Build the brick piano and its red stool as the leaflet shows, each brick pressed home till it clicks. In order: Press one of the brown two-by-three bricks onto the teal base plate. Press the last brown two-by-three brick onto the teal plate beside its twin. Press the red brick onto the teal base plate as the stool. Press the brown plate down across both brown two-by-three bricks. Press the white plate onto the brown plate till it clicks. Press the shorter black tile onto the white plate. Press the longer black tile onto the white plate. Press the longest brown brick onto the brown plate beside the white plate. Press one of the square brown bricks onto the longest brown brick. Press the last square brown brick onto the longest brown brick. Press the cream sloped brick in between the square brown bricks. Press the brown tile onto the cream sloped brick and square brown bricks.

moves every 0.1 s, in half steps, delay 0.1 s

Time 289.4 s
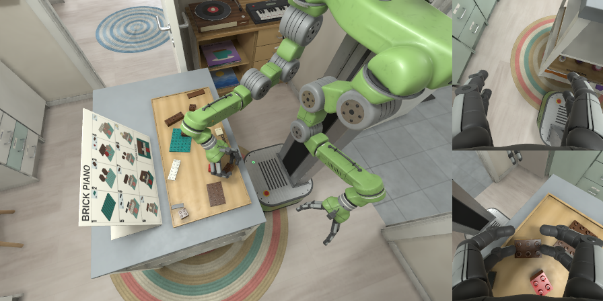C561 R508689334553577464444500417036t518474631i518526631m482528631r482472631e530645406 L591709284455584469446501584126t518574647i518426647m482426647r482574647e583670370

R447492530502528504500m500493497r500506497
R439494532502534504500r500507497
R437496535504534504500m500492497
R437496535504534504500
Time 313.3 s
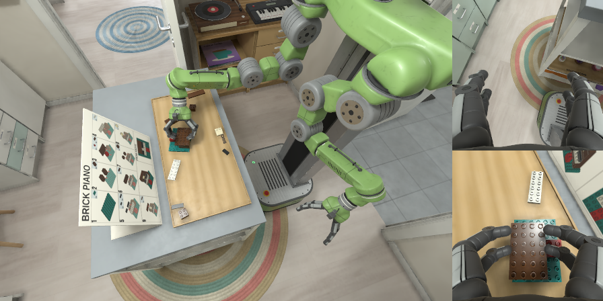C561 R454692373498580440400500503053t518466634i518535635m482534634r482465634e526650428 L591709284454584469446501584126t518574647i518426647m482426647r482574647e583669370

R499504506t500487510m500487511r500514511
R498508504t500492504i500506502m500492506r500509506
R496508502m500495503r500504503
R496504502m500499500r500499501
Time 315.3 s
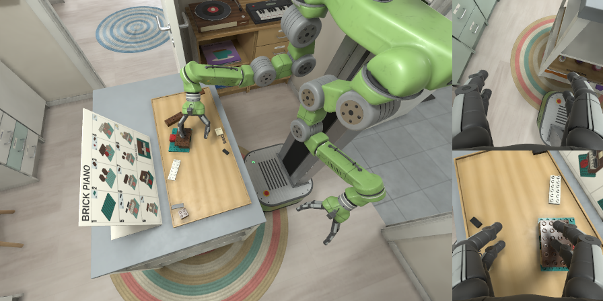C561 R469688374498580439400500503084t518450646i518550647m482550646r482450647e540652431 L591709284455584469446501584126t518574647i518426647m482426647r482574647e583669370

R496520498e521522506 Le491494489
R496520498e521518506 Le491494489
R498526500
R498530500m500501501
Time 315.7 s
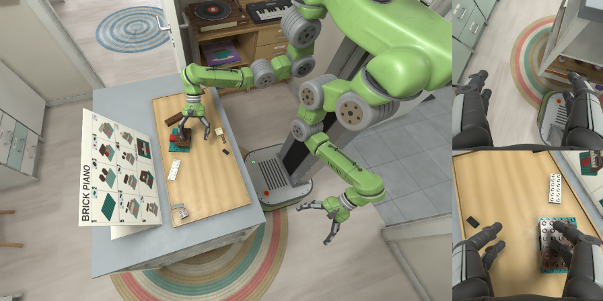C561 R469689374497579439400498503084t518450646i518550647m482549646r482450647e540655431 L591709284454584469446501584126t518574647i518426647m482426647r482574647e583669370

R496534500
R496540498
R498544500m500502502
R500546500m500503502
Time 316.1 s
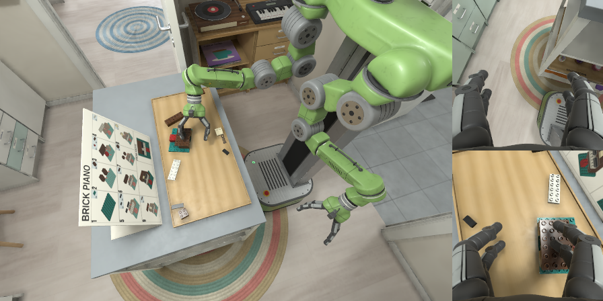C561 R468690374494579439400496503084t518450646i518550647m482548645r482450647e541656431 L592709284454583469446501584126t518574647i518426647m482426647r482574647e583669370

R500550500m500503503
Rm500504503
Rm500505503
hold
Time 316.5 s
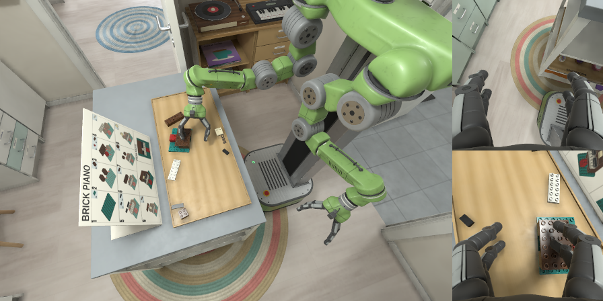C561 R468691374493579439400493504084t518450646i518550647m482548645r482450647e541657431 L592709284454583469446501584126t518574647i518426647m482426647r482574647e583669370

Rm500506504
hold
R500532500m500507504
R500520498m500508503
R496504498m500508502
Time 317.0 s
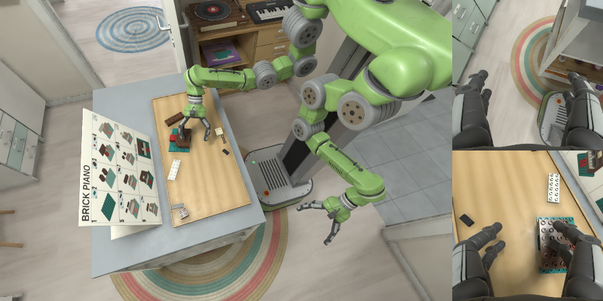C561 R469690374493579440400494504084t518450646i518550647m482549648r482450647e541656431 L592709284454583469446501584126t518574647i518426647m482426647r482574647e583669370

R496490498
R496476498m500506500
R495468494t500503500i500497500m500508498r500502500
R487478473498502498500t500509497i500491497m500498498r500508497
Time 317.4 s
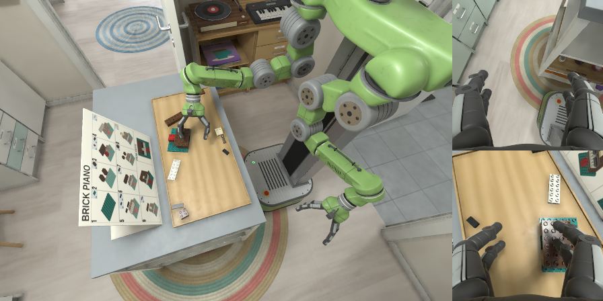C561 R468686374497580440400499504083t518450646i518550647m482556649r482450647e539653430 L591709284455584469446501584126t518574647i518426647m482426647r482574647e583669370

R473492451498504498500t500511492i500488491m500495498r500512492
R457508430498506498500i500487487m500492499r500513488
R449518417498508500500t500507491i500489487m500490499r500512487
R449524413496510502500i500496493m500489495r500503493
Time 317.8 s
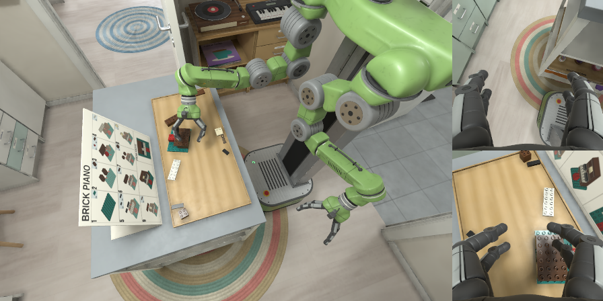C561 R462684362497579439400501507057t518462639i518535636m482551647r482465637e530651424 L591709284454584469446501584126t518574647i518426647m482426647r482574647e583669370

R449524415496510502500t500507493i500497497m500488492r500503496
R451526417496510502500m500487486
R454526420496510502500t500504499i500498499m500492496
R459528434496508502500t500503505i500489496m500489501r500511496
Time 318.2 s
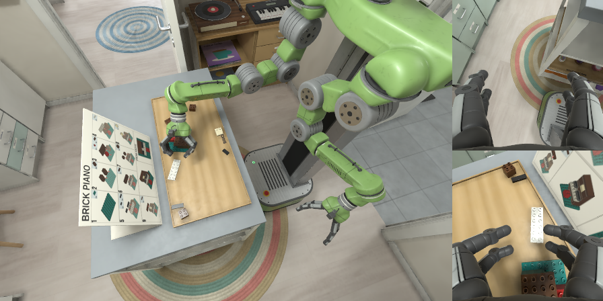C561 R452689344492578437401501513045t518470631i518531631m482534636r482469631e521649415 L591709284455584469446501584126t518574647i518426647m482426647r482574647e583669370

R464528447498506502500t500496502i500499499m500499495r500501499
R476530466498504502500t500499497m500500493
R486528483i500505502
R493520495t500501499i500499500m500500501r500501500
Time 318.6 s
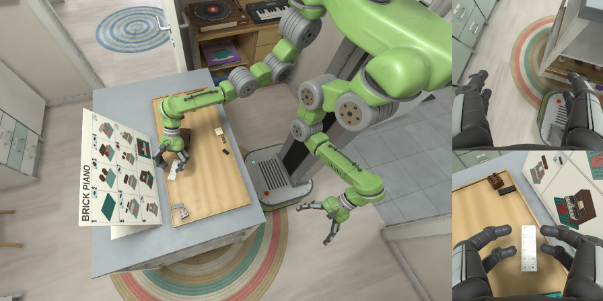C561 R446694334490577437401500517043t518469632i518528630m482531632r482472630e517649410 L591709284455584469446501584126t518574647i518426647m482426647r482574647e583669370

R494510499t500506498i500489496m500490498r500511496
R494506499t500499500i500499500m500498499r500501500
Rt500499499i500504501r500496501
Rt500498500m500504500
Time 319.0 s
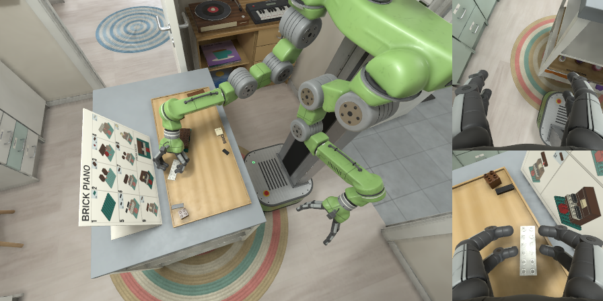C561 R446695334489577437401500517037t518471630i518524629m482527630r482476629e517649410 L591709284455584469446501584126t518574647i518426647m482426647r482574647e583669370

Ri500504501r500496501
R496510498
R496520496500502498500
R496526496
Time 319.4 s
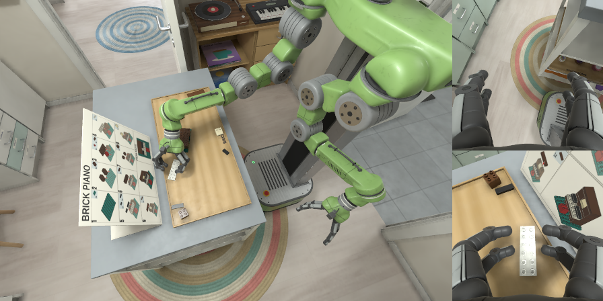C561 R446696334489577437401500517043t518470630i518529630m482529631r482471630e517649410 L591709284455584469446501584126t518574647i518426647m482426647r482574647e583669370

R496526496
R496522498t500507500i500495500m500494500r500505500
R496518498i500489500m500489500r500511500
Ri500489500r500511500
